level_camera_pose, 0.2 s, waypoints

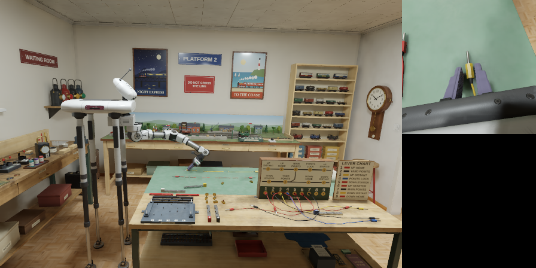R -92 742 2043, -70 71 -4, -5 0 100, 23. Base. Camera 766, 1 20 98, 100 -3 0
R477686761430571496495500600023 B500500500

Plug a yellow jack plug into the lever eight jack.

R477687761430571496495500600023
